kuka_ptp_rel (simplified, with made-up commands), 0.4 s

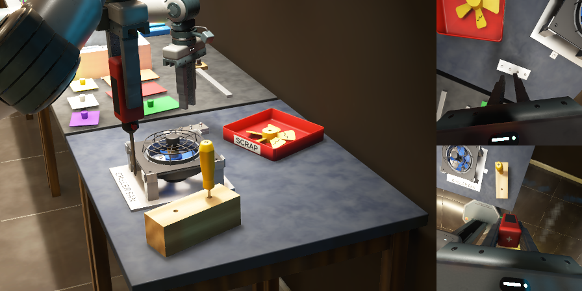R joints 150 63 -111 126 -50 102 -127, 367 -333 357, 1 0 -100, 17 -99 0, 42. L joints 83 40 -77 93 85 -99 -2, 650 246 90, 0 0 -100, -81 -58 0, 23. Torso joints 606. Base. Camera 135 -1433 777, 30 85 -42, 94 -35 -3

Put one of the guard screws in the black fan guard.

R: GRIP(31.4)
L: PTP_REL {A1 -1.09, A2 -1.20, A3 0.69, A4 -2.56, A5 -1.08, A6 0.22, A7 15.31}
